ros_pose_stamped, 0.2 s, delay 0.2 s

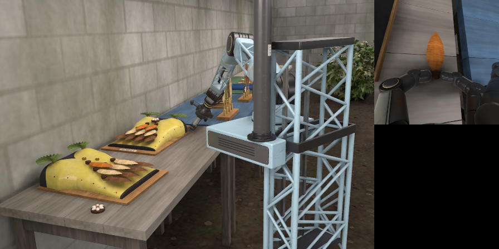R 966 -336 812, 58 16 -80, 48 -86 17, 16, tips 0 -23 158, 30 124 157, 0 17 161, -30 125 157. Base. Camera -791 1042 1399, 77 -58 -25, -61 -79 -4
pose: {position: {x: 0.9657, y: -0.3362, z: 0.8116}, orientation: {x: 0.913, y: 0.262, z: 0.314, w: 0.005}}
gripper: {position: 0.0164}
thumb: {thumb_x: 0.0000, thumb_y: -0.0226, thumb_z: 0.1583}
index: {index_x: 0.0303, index_y: 0.1244, index_z: 0.1569}
middle: {middle_x: 0.0000, middle_y: 0.0171, middle_z: 0.1612}
ring: {ring_x: -0.0303, ring_y: 0.1246, ring_z: 0.1568}
base: {forward: 0.0000, left: 0.0000, turn_left: 0.000}

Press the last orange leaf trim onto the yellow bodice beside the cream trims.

pose: {position: {x: 0.9639, y: -0.3340, z: 0.8624}, orientation: {x: 0.911, y: 0.268, z: 0.314, w: 0.002}}
gripper: {position: 0.0018}
thumb: {thumb_x: 0.0000, thumb_y: -0.0162, thumb_z: 0.1537}
index: {index_x: 0.0303, index_y: 0.1134, index_z: 0.1655}
middle: {middle_x: 0.0000, middle_y: 0.0060, middle_z: 0.1542}
ring: {ring_x: -0.0303, ring_y: 0.1137, ring_z: 0.1654}
